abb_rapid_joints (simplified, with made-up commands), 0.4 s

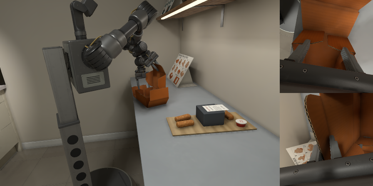R joints 124 -8 -118 106 -69 -11 118, 560 -8 246, 63 -7 -78, -77 9 -63, 17. L joints 97 24 -112 105 -59 5 71, 498 124 85, -2 -19 -98, 99 -15 1, 78. Torso joints 781. Base. Camera -137 -1092 490, 42 85 -31, 88 -46 -8
T_ROB_R: MoveAbsJ [123.7,-7.9,-117.9,106.3,-68.7,-10.8,118.4], v10, fine, tool0;
T_ROB_R: g_MoveTo 16.5;
T_ROB_L: MoveAbsJ [97.5,23.9,-111.7,104.6,-59.5,5.2,71.5], v10, fine, tool0;
T_ROB_L: g_MoveTo 77.7;
Set_torso [781.3];
Set_base [0.0,0.0,0.0];

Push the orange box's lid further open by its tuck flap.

T_ROB_R: MoveAbsJ [115.8,-12.4,-127.1,99.9,-69.0,-28.9,120.2], v200, fine, tool0;
T_ROB_R: g_MoveTo 12.1;
T_ROB_L: MoveAbsJ [96.7,23.6,-112.1,103.9,-59.3,5.2,71.1], v10, fine, tool0;
T_ROB_L: g_MoveTo 77.8;
Set_base [-0.1,0.0,0.0];
